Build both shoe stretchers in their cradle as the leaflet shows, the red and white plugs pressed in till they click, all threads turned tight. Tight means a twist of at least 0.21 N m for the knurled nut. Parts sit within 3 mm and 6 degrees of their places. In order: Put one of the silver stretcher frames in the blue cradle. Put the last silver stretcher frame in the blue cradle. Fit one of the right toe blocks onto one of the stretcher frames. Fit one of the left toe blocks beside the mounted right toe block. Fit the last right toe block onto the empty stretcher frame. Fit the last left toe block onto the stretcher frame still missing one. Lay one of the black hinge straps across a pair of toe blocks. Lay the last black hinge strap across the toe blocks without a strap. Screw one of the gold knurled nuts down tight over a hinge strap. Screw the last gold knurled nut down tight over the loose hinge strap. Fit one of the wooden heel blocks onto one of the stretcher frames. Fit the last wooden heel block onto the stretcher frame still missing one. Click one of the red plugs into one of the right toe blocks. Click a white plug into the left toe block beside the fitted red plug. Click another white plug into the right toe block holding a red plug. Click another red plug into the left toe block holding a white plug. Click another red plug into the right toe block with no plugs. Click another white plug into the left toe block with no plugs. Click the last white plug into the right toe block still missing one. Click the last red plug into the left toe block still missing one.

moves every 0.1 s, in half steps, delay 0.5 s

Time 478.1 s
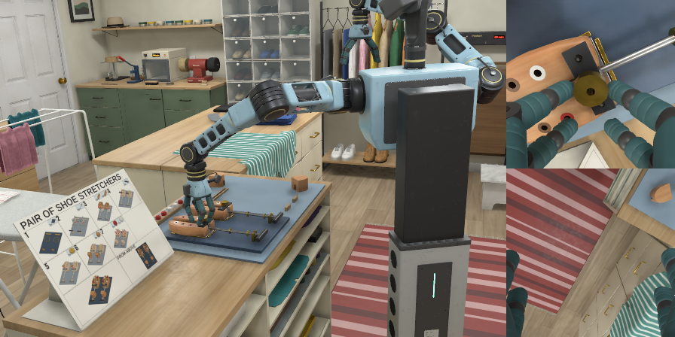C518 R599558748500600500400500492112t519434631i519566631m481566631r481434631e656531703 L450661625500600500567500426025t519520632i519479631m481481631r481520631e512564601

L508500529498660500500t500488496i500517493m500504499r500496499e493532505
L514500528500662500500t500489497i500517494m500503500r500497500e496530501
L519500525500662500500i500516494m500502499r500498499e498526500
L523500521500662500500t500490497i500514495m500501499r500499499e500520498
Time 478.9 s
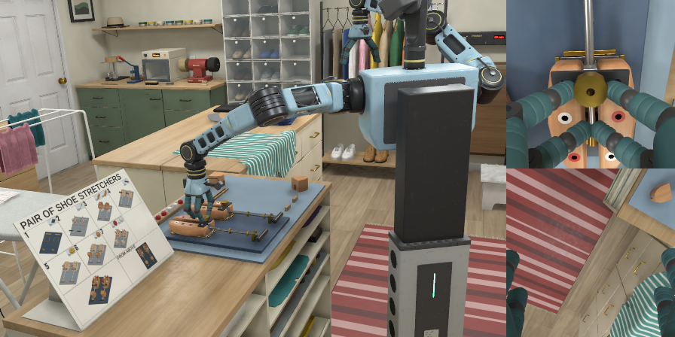C518 R599558748500600500400500492112t519434631i519566631m481566631r481434631e656531703 L450661632500600500439500421021t519518631i519481631m481494627r481507627e512569601

L527500494498662500500e510512489
L526502489498662498500t500494498i500508497m500498500r500502501e512516485
L522502485498662498500t500496499i500507498m500497501r500504502e512516487
L518502482498662498500t500497499i500505499m500496501r500505502e512516487
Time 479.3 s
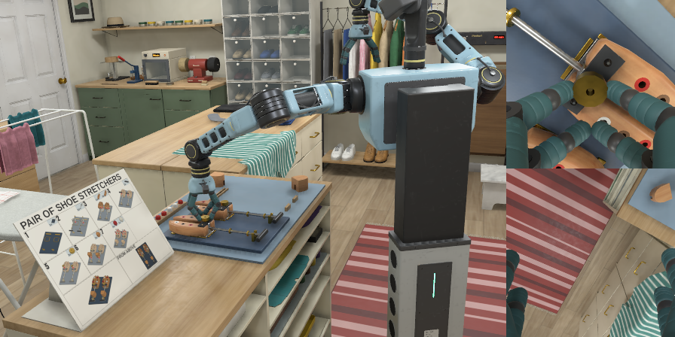C518 R599558748500600500400500492112t519434631i519566631m481566631r481434631e656531703 L453661633499600500400499496021t519518631i519481631m481492627r481509627e513569599

L515502480500662500500i500504499m500496501e512518487
L509502477500662500500m500497501e507518491
L503502476500662500500t500496499i500507498m500500501r500499500e505518495
L497500477498662500500t500494498i500509497m500503499r500497499e500520498
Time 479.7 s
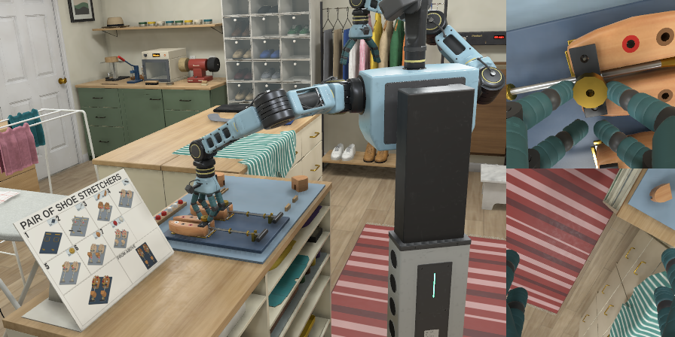C518 R599558748500600500400500492112t519434631i519566631m481566631r481434631e656531703 L457661631500600499441500580022t518519631i519481631m481489629r481512629e516570597

L493500479498662500500m500504498r500496498e498522502
L488500482498662500500m500503499r500498499e493524505
L483500488498664500500i500507498m500501500e489524511
L481500491498664500500i500508497e484526514
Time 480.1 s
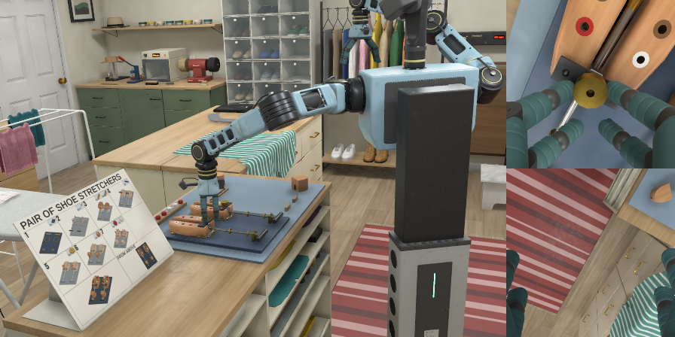C518 R599558748500600500400500492112t519434631i519566631m481566631r481434631e656531703 L458661628499600500523500597022t518519631i519481631m481486630r481514630e518570594

L480500497498656500500e480528517
L482502502498644500500
L485500504500614500500
L491500505500574500500
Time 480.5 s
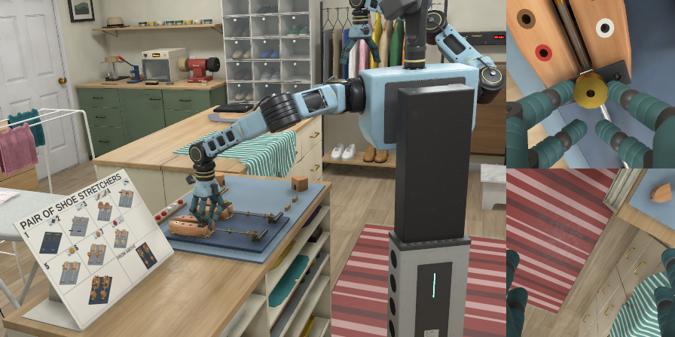C518 R599558748500600500400500492112t519434631i519566631m481566631r481434631e655531703 L455661625499600500589501545021t519519631i519481631m481489629r481512629e519572594

hold
hold
hold
Li500509498m500501500r500499500
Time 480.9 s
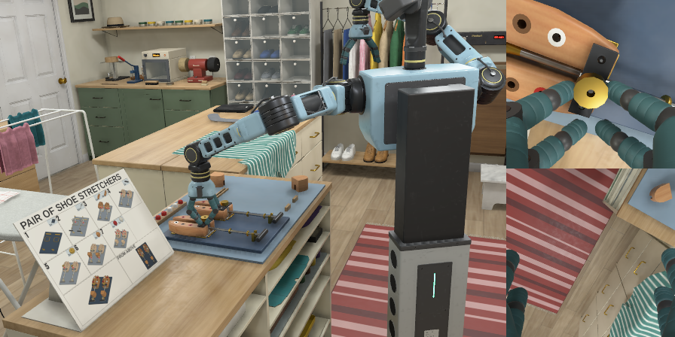C518 R599558748500600500400500492112t519434631i519566631m481566631r481434631e655531703 L452662624500600500598500479021t519519631i519481630m481489629r481512629e517574595

hold
L504500503498500500500t500496499i500505499e493522507
L504500503498504500500t500499500i500500499m500499500r500501500e495532505
L506500503500490500500t500502500i500498500m500497500r500503500e502536500
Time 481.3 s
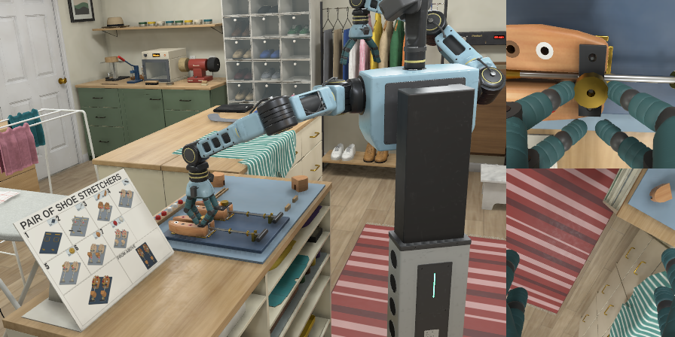C518 R599558748500600500400500492112t519434631i519566631m481566631r481434631e655531703 L452662624500600500593500463021t519519631i519481630m481489629r481512629e517574595

L510502501500458500500t500504500i500496500m500495500r500505500e502530500
L516502500500420500500t500504500i500496500m500495501r500505501e506520497
L522500501500388502500i500497500m500495501r500505501e502498498
L526500503500366502500i500499500m500493501r500506501e494484503
L527500508500354500500m500493501r500506501e493480505
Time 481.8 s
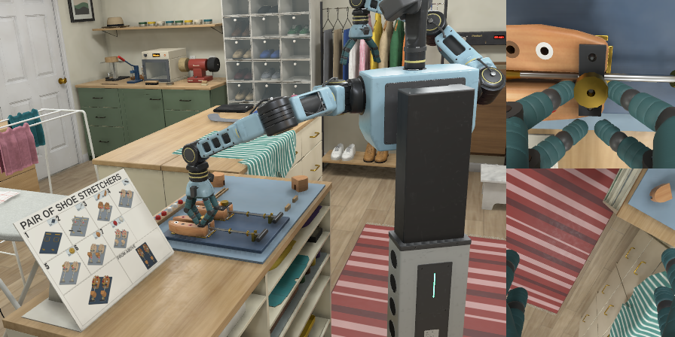C518 R599558748500600500400500492112t519434631i519566631m481566631r481434631e655531703 L452661624500600500593500463024t519520631i519480631m481489629r481512629e517576595

L526500514500350500500m500494501r500505501e486474512
L524500517500348500500m500496501e486474514
L519500521500348500500r500502501e486480514
L515502524500348500500e486492514
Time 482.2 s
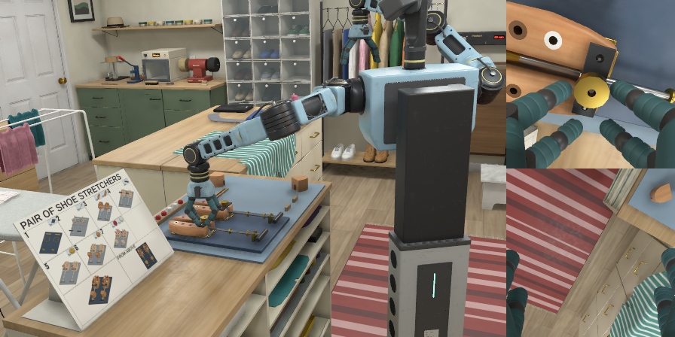C518 R599558748500600500400500492112t519434631i519566631m481566631r481434631e655531703 L453662624500600500600500503031t519524631i519477631m481484630r481517629e519575593

L513500526500348500500m500499500e484498516
L508500527500348502500e484500516
L503500527500348502500e482506518
L497500526500346502500e479510519
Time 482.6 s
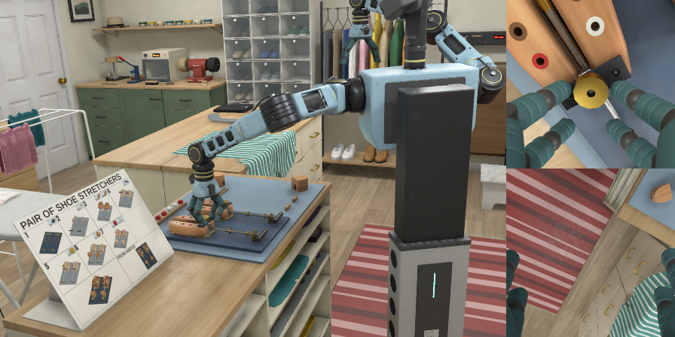C518 R599558748500600500400500492112t519434631i519566631m481566631r481434631e655531703 L457662626500600499560501580031t519524631i519477631m481477631r481523631e518569594

L493500525500346500500
L489500521500346500500
L485500518500348500500e476510525
L482500514500348502500e479510523
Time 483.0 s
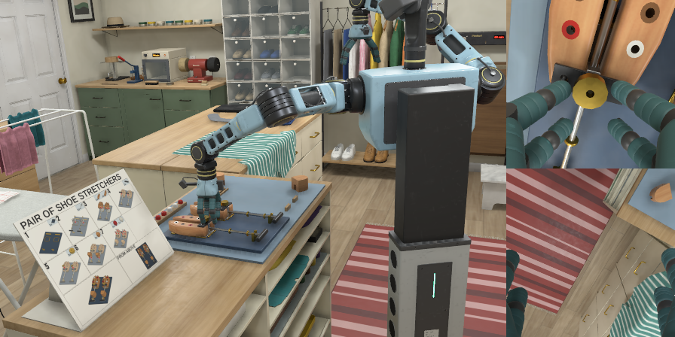C518 R599558748500600500400500492112t519434631i519566631m481566631r481434631e655531703 L458662629500600499493501600031t519524631i519477631m481477631r481523631e516567596

L483500510500348502500e476512525
L481500506500348502500e479512523
L482500500500348500500e481512522
L482500496500348500500e483512520
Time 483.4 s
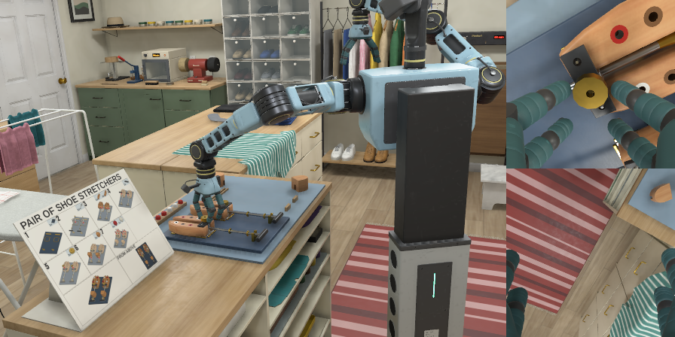C518 R599558748500600500400500492112t519434631i519566631m481566631r481434631e656531703 L456662632500600500416500554031t519524631i519477631m481476631r481523631e513566599

L485500490500348500500e485508518
L488500486500348502500e486508516
L492500483500348502500
L496500481500348502500
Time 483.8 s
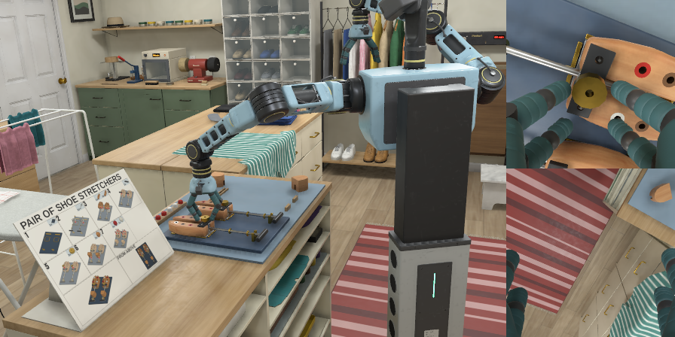C518 R599558748500600500400500492112t519434631i519566631m481566631r481434631e656531703 L452662633500600500403500476031t519524631i519477631m481476631r481523631e511566602

L501498480500348500500e492500511
L505498478500348500500e492498511
L509498481500352500500t500497499i500503499m500503499r500497499e495500507
L512500483500364500500t500493498i500509498m500509498r500490498e495500507
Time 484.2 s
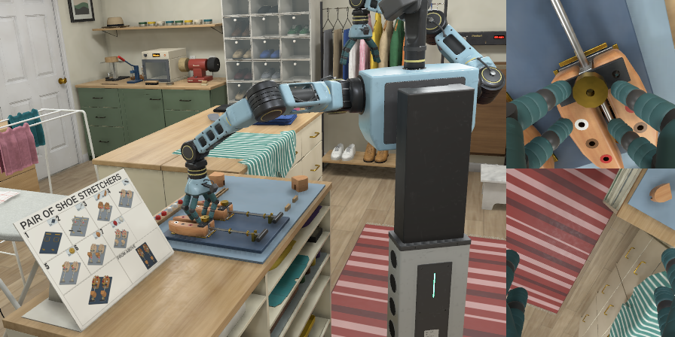C518 R599558748500600500400500492112t519434631i519566631m481566631r481434631e656531703 L449662631500600500442500418031t519524631i519477631m481476631r481523631e510564604

L514500488500394500500t500495500i500504500m500504500r500495500e495504505
Lt500499501i500503501m500503501r500497501e496510503
L506500501498486500500t500497499i500505499m500503499r500497499
L501500508498538500500t500491496i500514495m500512495r500488495
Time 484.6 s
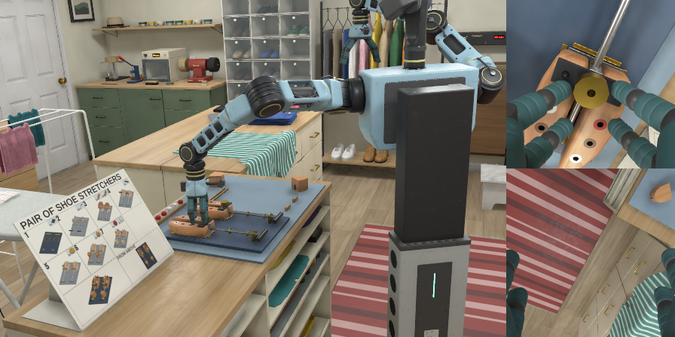C518 R599558748500600500400500492112t519434631i519566631m481566631r481434631e656531703 L449662627500600500529500404030t519523631i519477631m481477631r481523631e509561605

L498500516498584500500t500486494i500522490m500519491r500481491
L497500522500620500500i500521491m500516493e495542495
L499500526500644500500t500486495i500522491m500510496r500490496e495544495
L505500527500656500500e497544494
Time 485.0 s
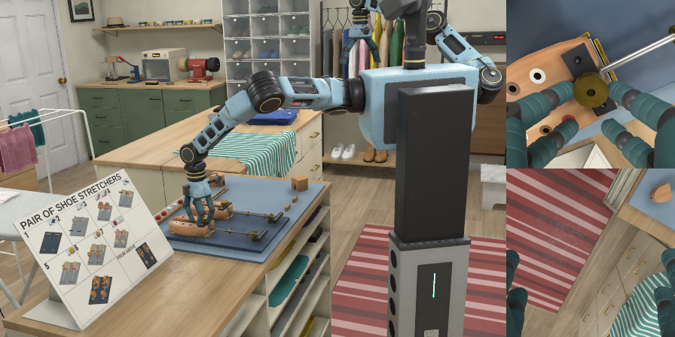C518 R599558748500600500400500492112t519434631i519566631m481566631r481434631e655531703 L450661625500600500567500426024t519520631i519480631m481482630r481517631e510559606

L508500527500660500500e496536497
L515500526498662500500e499532496
L519500525498662500500t500487496i500520492m500507497r500493497e501528494
L523500521498662500500e503528490
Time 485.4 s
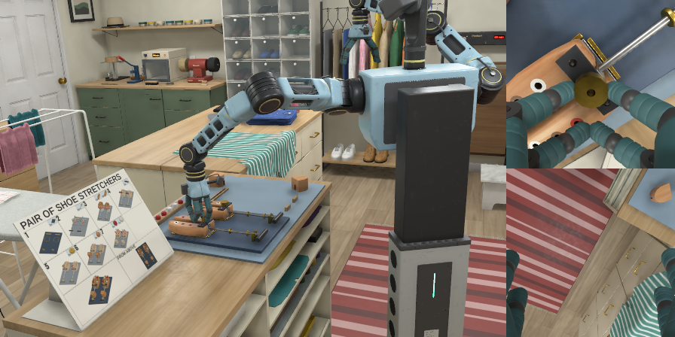C518 R599558748500600500400500492112t519434631i519566631m481566631r481434631e656531703 L449662627500600500530500405020t519519630i519482630m481494625r481506626e509561605

L526500516500662500500t500488497i500519493m500505498r500495498e506528487
L529500510500662500500t499489496i500518493m500504498r500496498e508524485
L529500506500662500500t499490497i500516494m500503499r500497499e510518485
L528500500498662500500t500492497i500514495m500501500r500499499e510518485
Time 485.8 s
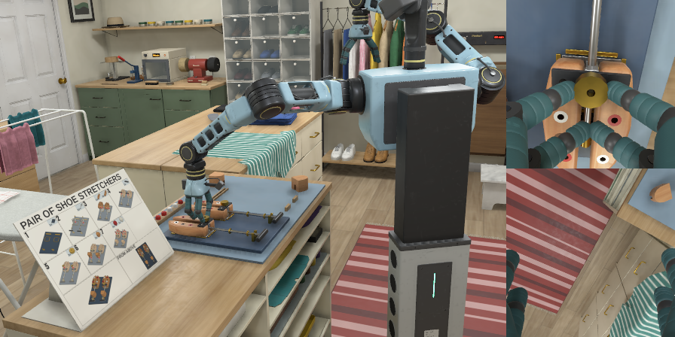C518 R599558748500600500400500492112t519434631i519566631m481566631r481434631e655531703 L450662631500600500439500421020t519518630i519482630m481494626r481506626e510564604

L527500495498662500500t500492498i500513496m500500501r500500499e512520483
L526500489498662500500t500493498i500512496m500499500r500501500e512518483
L522502485498662498500e515522482
L518502482498662498500t500494498i500511496m500499500r500501501e512524483
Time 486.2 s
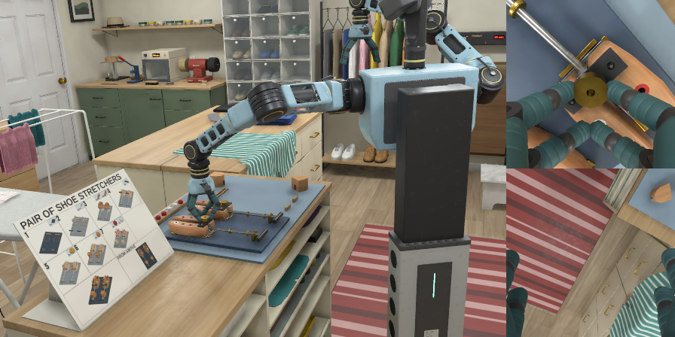C518 R599558748500600500400500492112t519434631i519566631m481566631r481434631e656531703 L453662633500600500401500485020t519518630i519482630m481493626r481506627e512566601

L513502480498662498500e512522485
L509500477500662500500i500512496e510522487
L503500476500662500500t500493498r500499500e507520491
L497500477500662500500i500512496m500501500e503524494
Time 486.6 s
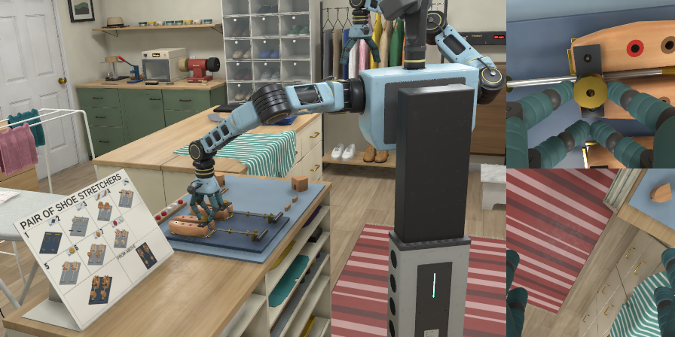C518 R599558748500600500400500492112t519434631i519566631m481566631r481434631e655531703 L456662632499600500425500566021t519519631i519481631m481492627r481507627e514566598

L492502481498662500500e500526498
L488502484498662500500e496530501
L483502488498664500500e491532507
L481500491498664500500t500493498i500511496m500499500r500501500e487532508
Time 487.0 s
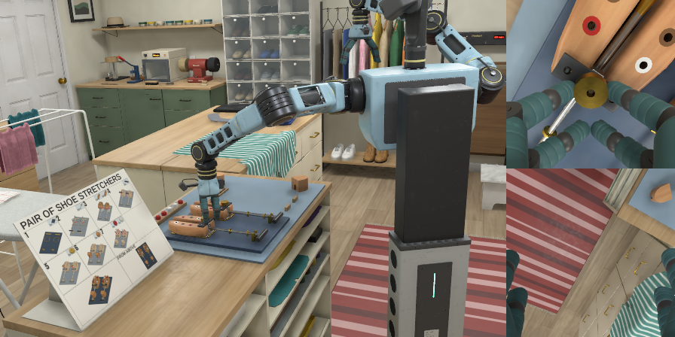C518 R599558748500600500400500492112t519434631i519566631m481566631r481434631e655531703 L458662628500600500501500600021t519519631i519481630m481492627r481508628e517568595

L480500497498656500500i500510497e484530514
L482500502498644500500t500494498e484528516
L485502504500614500500t500493498
L493502505500574500500i500511496r500499500
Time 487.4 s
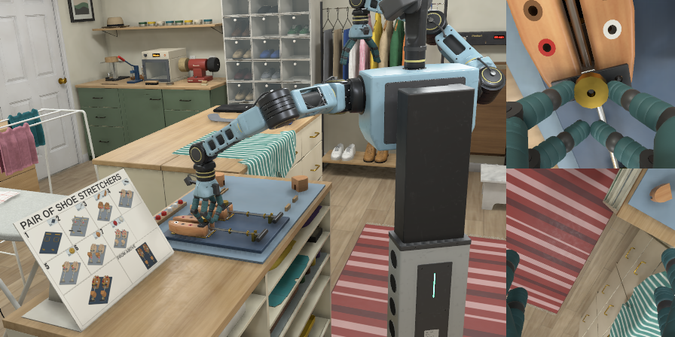C518 R599558748500600500400500492112t519434631i519566631m481566631r481434631e655531703 L456662625500600500577501564021t519519631i519482630m481492627r481507628e518570594

Lt500492498i500512496m500501500
Lm500502500
L504500503m500501500
Lt499493498i500511496
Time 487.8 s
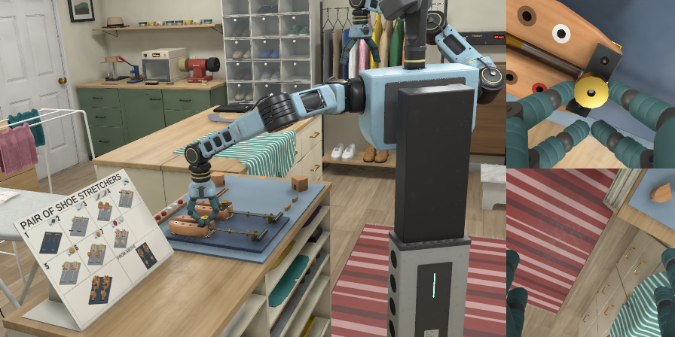C518 R599558748500600500400500492112t519434631i519566631m481566631r481434631e656531703 L452662624500600500598500479021t519519631i519482631m481491627r481508628e517572595

Lt499494498i500510497m500498500r500501500
Lt500497499i500506498m500499500e497524504
L504500503498504500500t501500500i500501500m500501500r500499500e502544500
L506502503500490500500t500502500i500498500m500499500r500502500e506556497
